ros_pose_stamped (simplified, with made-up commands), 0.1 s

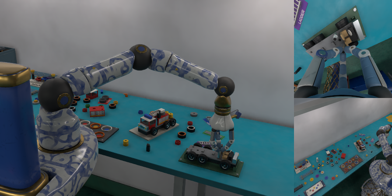R 374 -507 90, 0 -4 -100, -91 -41 1, 6, tips 0 -10 146, 10 6 146, -10 6 146. Base. Camera -778 -595 757, 87 30 -39, 33 -94 2
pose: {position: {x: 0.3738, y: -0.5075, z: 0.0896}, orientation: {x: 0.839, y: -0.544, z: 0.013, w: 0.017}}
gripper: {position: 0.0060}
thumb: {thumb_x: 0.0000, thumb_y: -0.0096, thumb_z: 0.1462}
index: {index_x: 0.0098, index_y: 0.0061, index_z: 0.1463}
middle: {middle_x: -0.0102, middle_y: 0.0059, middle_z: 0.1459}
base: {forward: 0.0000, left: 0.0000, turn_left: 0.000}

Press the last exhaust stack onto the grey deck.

pose: {position: {x: 0.3740, y: -0.5075, z: 0.0857}, orientation: {x: 0.839, y: -0.543, z: 0.013, w: 0.017}}
gripper: {position: 0.0000}
thumb: {thumb_x: 0.0000, thumb_y: -0.0053, thumb_z: 0.1442}
index: {index_x: 0.0047, index_y: 0.0030, index_z: 0.1438}
middle: {middle_x: -0.0050, middle_y: 0.0036, middle_z: 0.1431}
